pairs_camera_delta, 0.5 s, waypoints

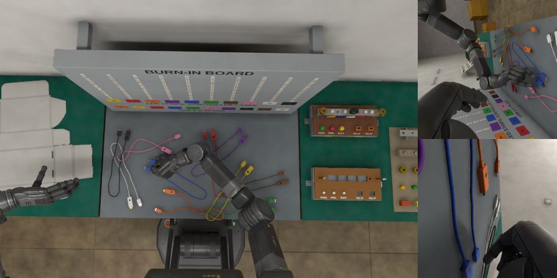R -214 99 1237, -75 -23 62, -38 92 -12, 16, tips 15 25 125, 15 68 125, 6 44 75, -10 40 66, -22 39 59. L -480 122 987, 34 -65 68, -90 -42 5, 96, tips 15 12 123, 21 -106 124, 4 -106 125, -13 -107 122, -28 -104 102. Base. Camera 1275, 1 -13 -99

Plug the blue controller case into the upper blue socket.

R: position x=+0 y=+1 z=+8 rotation rx=+0.0 ry=-0.1 rz=-0.2 grip=-6 thumb thumb_x=+1 thumb_y=+5 thumb_z=+0 index index_x=+0 index_y=-4 index_z=-1 middle middle_x=+0 middle_y=-1 middle_z=-1 ring ring_x=+0 ring_y=+0 ring_z=-1 little little_x=+0 little_y=+0 little_z=+0 | L: position x=+0 y=+0 z=+0
